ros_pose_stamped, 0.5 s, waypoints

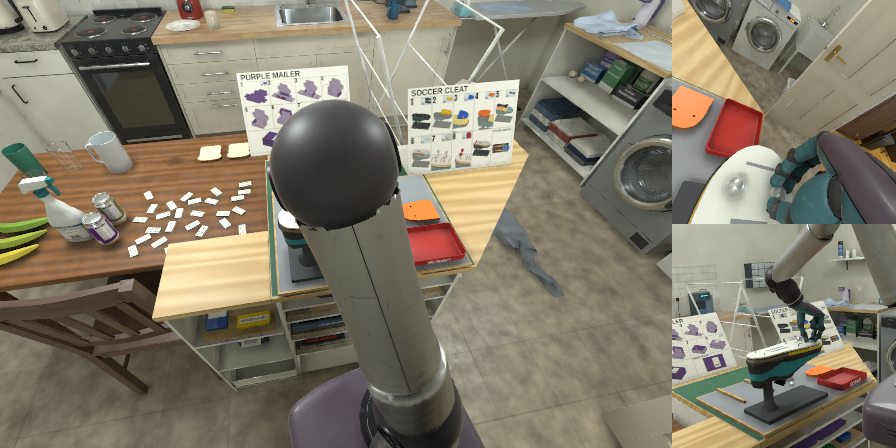R 456 -119 230, 0 1 -100, -46 -89 -1, 10, tips 16 32 124, 24 56 125, 6 58 125, -10 41 62, -21 39 56. Base. Camera 17 130 755, 62 -21 -76, -31 -95 0
pose: {position: {x: 0.4564, y: -0.1187, z: 0.2296}, orientation: {x: -0.971, y: 0.238, z: 0.001, w: 0.005}}
gripper: {position: 0.0096}
thumb: {thumb_x: 0.0164, thumb_y: 0.0322, thumb_z: 0.1244}
index: {index_x: 0.0240, index_y: 0.0561, index_z: 0.1251}
middle: {middle_x: 0.0059, middle_y: 0.0576, middle_z: 0.1252}
ring: {ring_x: -0.0098, ring_y: 0.0405, ring_z: 0.0619}
little: {little_x: -0.0208, little_y: 0.0393, little_z: 0.0563}
base: {forward: 0.0000, left: 0.0000, turn_left: 0.000}

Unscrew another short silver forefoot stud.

pose: {position: {x: 0.4561, y: -0.1167, z: 0.2292}, orientation: {x: -0.936, y: -0.351, z: -0.001, w: 0.003}}
gripper: {position: 0.0000}
thumb: {thumb_x: 0.0147, thumb_y: 0.0443, thumb_z: 0.1213}
index: {index_x: 0.0229, index_y: 0.0519, index_z: 0.1236}
middle: {middle_x: 0.0057, middle_y: 0.0515, middle_z: 0.1228}
ring: {ring_x: -0.0097, ring_y: 0.0414, ring_z: 0.0574}
little: {little_x: -0.0206, little_y: 0.0394, little_z: 0.0533}
base: {forward: 0.0000, left: -0.0001, turn_left: 0.000}
